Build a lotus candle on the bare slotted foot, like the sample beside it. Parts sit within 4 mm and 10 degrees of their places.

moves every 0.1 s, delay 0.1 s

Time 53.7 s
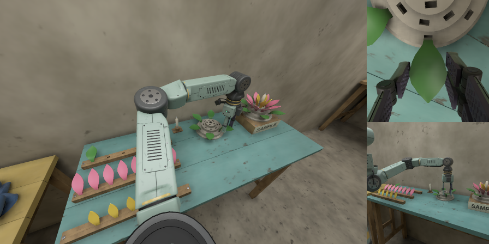C541 R558612370503600497565500576044e476553329

R499505501
R500506500
R500506499
R500505500
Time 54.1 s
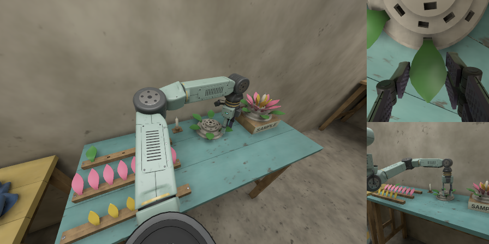C541 R558614370503600498565499576044e475554329

hold
hold
hold
R500503500
R500506500
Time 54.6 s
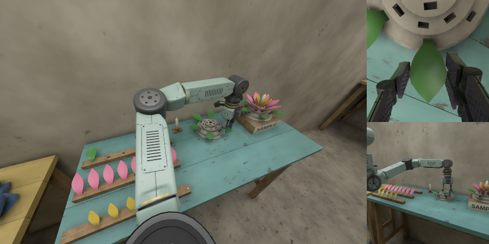C541 R558615370503600498565499576044e475554330

R500506500
R500504500
R500503500
R499502500500500500508
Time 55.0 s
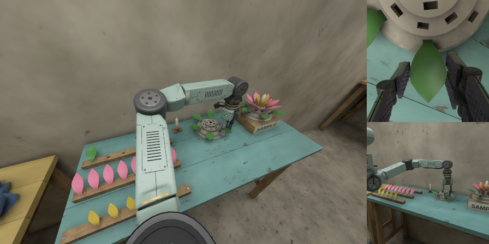C541 R558617370503600498565499576044e475555330

hold
hold
hold
R501499500
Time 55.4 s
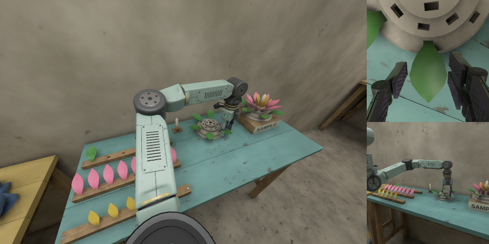C541 R558617370503600498565499576052e475555330

R501494500
R500488500
R500478500
R499471500
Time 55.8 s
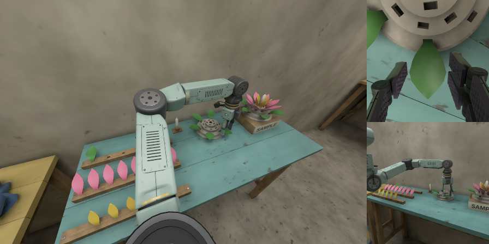C541 R558615370503600498565499576052e475554329

R493473498500504500500
R484482496500510500504
R469491493500520500500
R455497491500528501500
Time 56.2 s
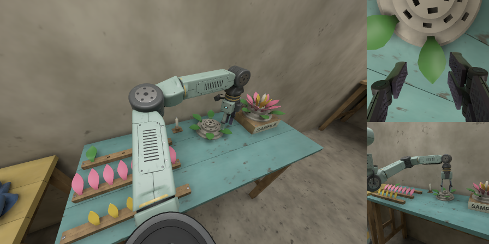C541 R555605369503600498570499571052e473550327

R442500488500536501500
R437501486500540500500e446513478
R434500486500542500500e446515474
R434500486500542501500e449516471
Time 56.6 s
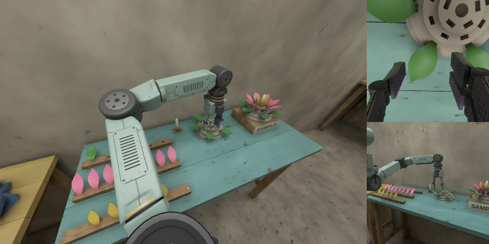C541 R533604364502600498595499531056e454552320

R433500485500543501500
R433501485500542501500
R435501486500541501500e459502458
R434500486500542500500e463497454
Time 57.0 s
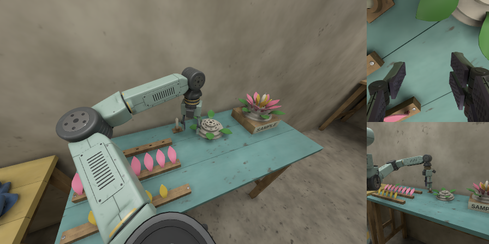C541 R506604358500600498596499472056e434559307

R434500486500542500500e467494451
R435501486500542500500e471500452
R434500486500542501500e476497452
R434500486500543501500e478504453
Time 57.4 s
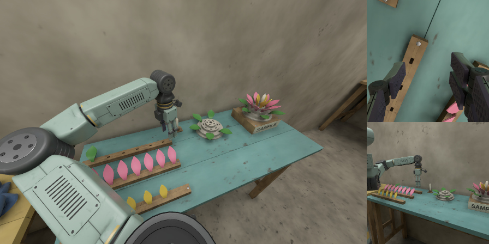C541 R479604352500600499564499423056e419558287

R434500486500542501500e483499454
R434500486500543500500e486502456
R434500485500543500500e490496456
R435500486500542500500e493499463
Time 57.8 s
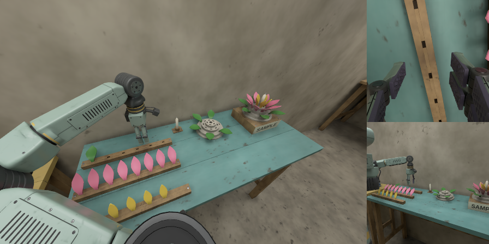C541 R452604346499600500509500400056e412558267

R433500486500543501500e494505468
R435500486500543500500e496503471
R436500486499542500500e498500476
R436499486500542501500
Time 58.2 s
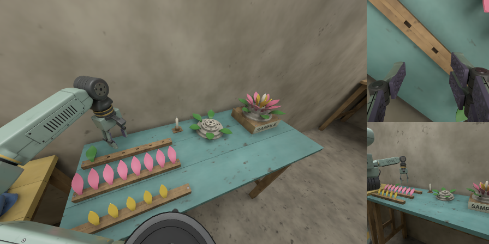C541 R425604340500600500451500413056e409559252

R441501487500539501500
R446502489500535501500
R461505492499526501500
R476511495500516501500
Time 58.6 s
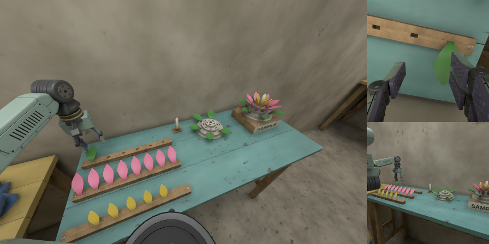C541 R400604335500600500413500451056e408562246

R489519499500508501500
R497525501
R501525501
R501520500
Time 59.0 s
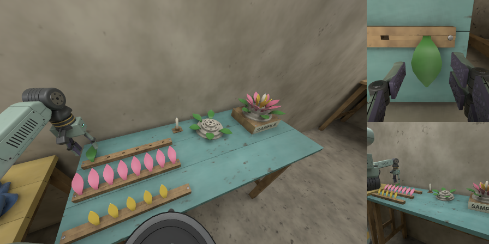C541 R393611333500600500406500465056e407567245

R500514500
R500509500
hold
hold
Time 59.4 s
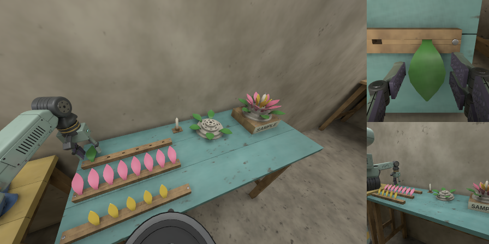C541 R393618333500600500406500465056e407570245

hold
R501500501500500500486
hold
R500500500
hold
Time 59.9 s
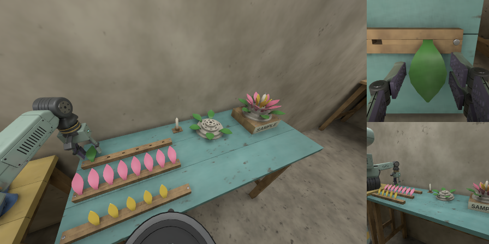C541 R394618333500600500406500465053e407570245

hold
hold
R500498500
R500493500
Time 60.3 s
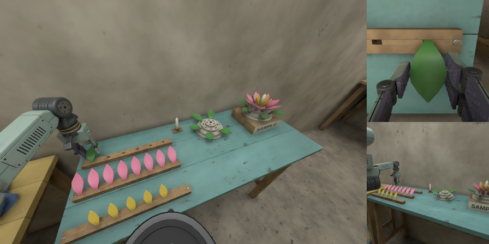C541 R394618333500600500406500465044e407570245

R500485500
R500476500
R504467501500497500500
R510459504500492500500
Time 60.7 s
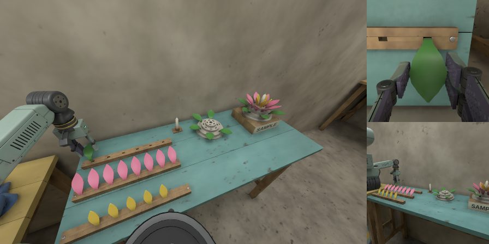C541 R394611333500600500407500464044e407567245

R522458508500483500500
R536462513500472500500
R549471517500462500500
R558480520500454500500
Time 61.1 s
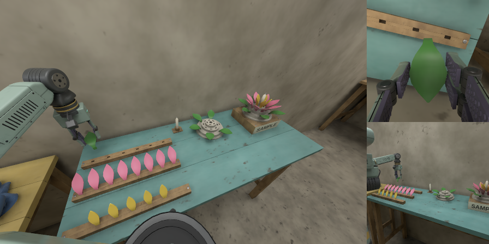C541 R405595337499600500421500438044e409558249

R561490521500451500500
R563496522500449500500
R562500522500450499500e514475525
R562500521501450499500e516475527
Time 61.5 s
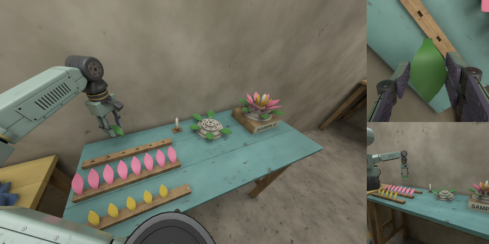C541 R429591346498600499478499402044e413548258

R561500521501450500500e514487532
R561500522500450500500e511500539
R563501523500449500500e513505545
R562500522500450500500e517503544
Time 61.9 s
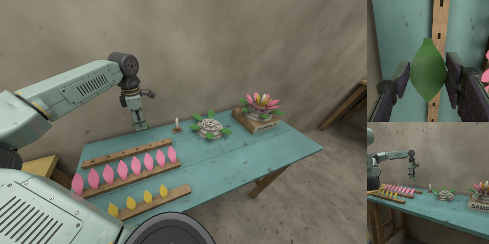C541 R455591355499600499547499412044e419542271

R563500521500450500500e521504545
R562500522500450500500e525501544
R563501523500448500500e528504545
R563500522501448500500e532499541
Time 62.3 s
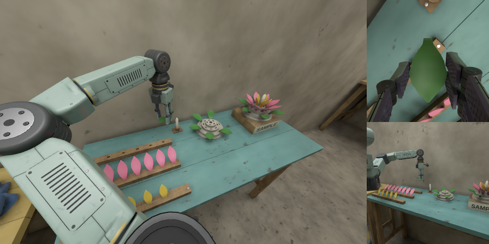C541 R480591364499600497593500463044e428542290

R564500522501448499500e535503541
R563500522500449499500e539500538
R562501522500449499500e541507539
R562500522500449500500e545503535
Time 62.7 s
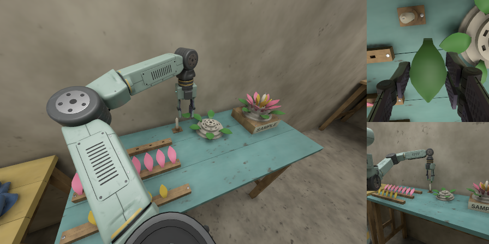C541 R507591373501600497594500534044e442543308

R562500522500450500500
R564499522501449500500e553499527
R562502522501450500500e553506525
R561508522501450499500e554507522
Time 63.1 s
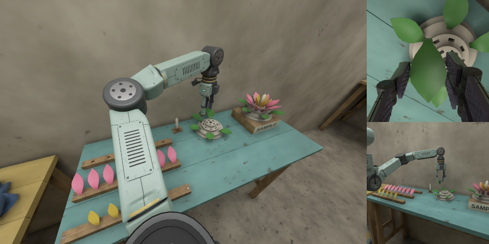C541 R532590382502600498549500587044e463543321

R559516522501451499500e554507517
R555524520501455499500
R544531516501463500500
R530532512501475500500
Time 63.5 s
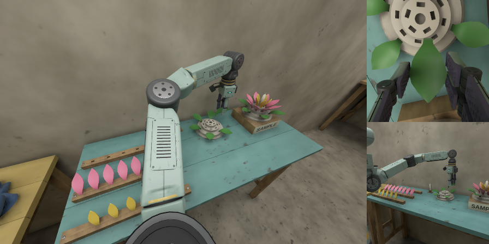C541 R556598390503600500485500599044e486547329

R517530507501485499500
R506524504501493499500
R500518501
R499511501
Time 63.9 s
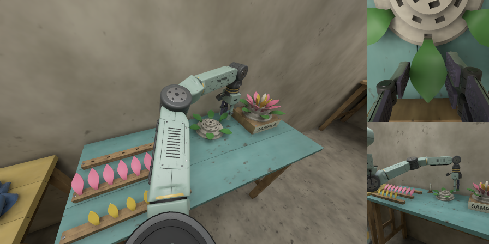C541 R563609393503600501466500594044e494552332

R499506500
hold
R500501500
hold
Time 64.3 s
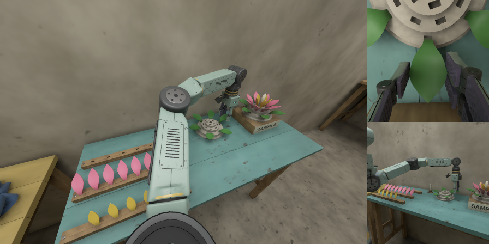C541 R562611393503600501467500594044e493554332

hold
R499502500501500501500
R499504500
R500505500
R500505500
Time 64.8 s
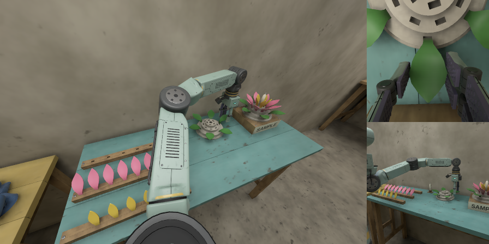C541 R562612393502600502467499594044e493554332

R500505500
R500505500
hold
hold
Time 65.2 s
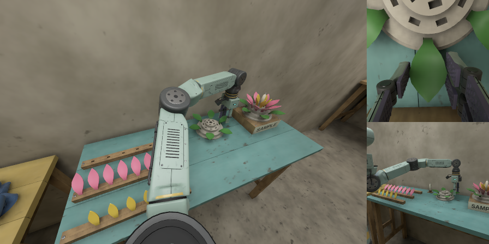C541 R562615393502600502467499594044e493555332

hold
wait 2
R500503500
R499506500
R499507500
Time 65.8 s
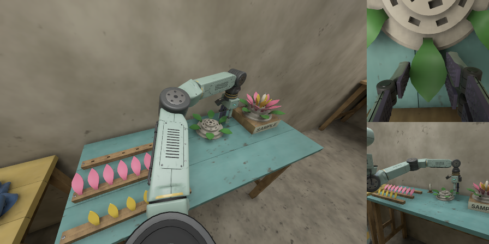C541 R562615393502600502467499594044e493555332

R500504500
R500502500
R500502500500500500508
hold
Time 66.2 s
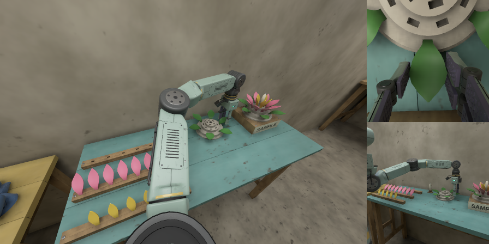C541 R562617393502600502467499594044e492556333

hold
hold
R500498499
R500494499
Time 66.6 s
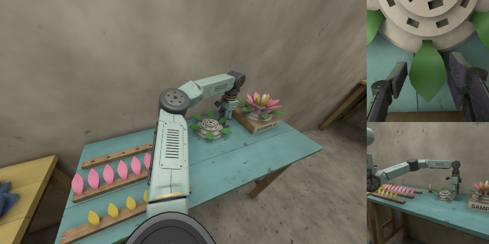C541 R562617393502600502466499594052e492556333

R500487500
R500477501
R500471500500501500500
R497474497500506500500
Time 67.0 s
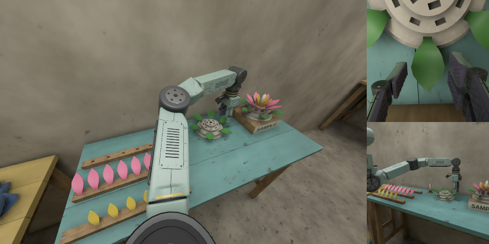C541 R562610393502600502467499594052e493553332

R494482494500513500489
R486492489500524501500
R480497484500535501500
R475499480500545500500
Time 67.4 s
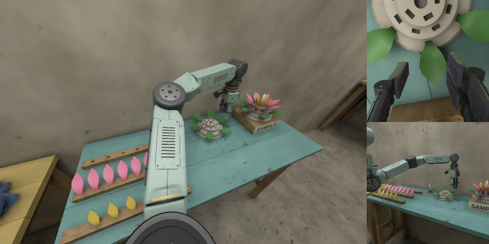C541 R558604389502600502491498600045e489550330

R471500477499551500500
R470501475499554501500
R470501475499555501500
R470500476499555500500
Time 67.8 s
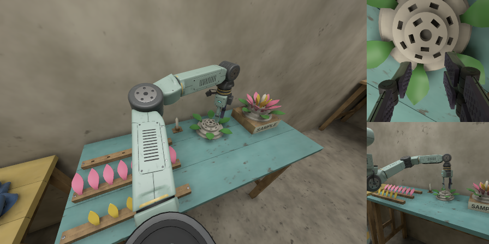C541 R547604380502600500559498581041e474550328

R469500476499555500500e465511491
R470500476500555501500e467512490
R470500475500555501500
R470500475500555501500
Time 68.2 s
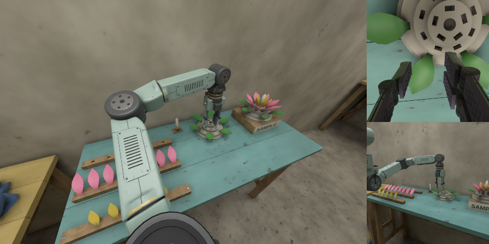C541 R535604370501600499599499515041e459553323

R469500475499554500500
R469501475499555500500
R469501476500555500500e471506481
R470500476500555500500e472500478
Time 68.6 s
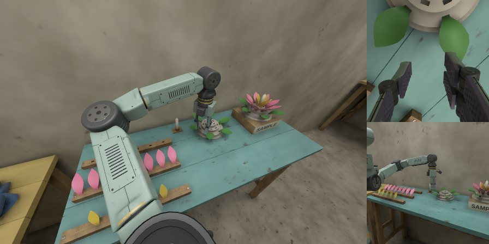C541 R522604359500600499582499442041e446558317

R470500475500556501500e472500476
R471500476500555500500e473497473
R470500476499554500500e473500472
R469499475499555500500e474498469
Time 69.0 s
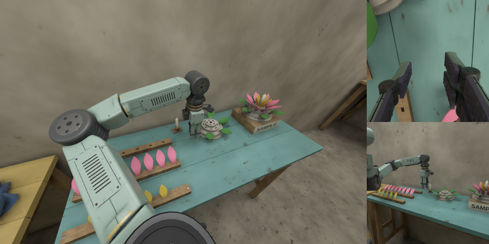C541 R510604349500600500516500401041e434558307

R470500476499555500500e475501469
R471501476500555500500e476499466
R471500476500554500500e478499465
R472500477499550500500e481499466
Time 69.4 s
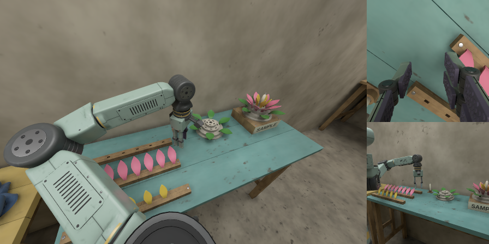C541 R497604339500600501443501418041e423558293

R476500481499543500500e485501471
R483501487499532500500e490496477
R490501492500521500500e495495485
R495502496500510501500
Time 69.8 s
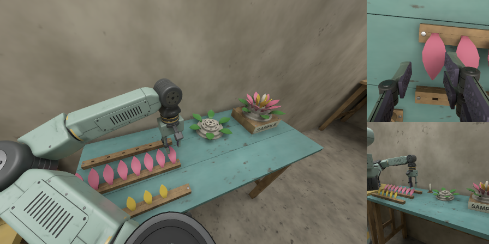C541 R489604332500600500409500460041e416558280

R499504498
R500505500499500500500
R500504500
hold
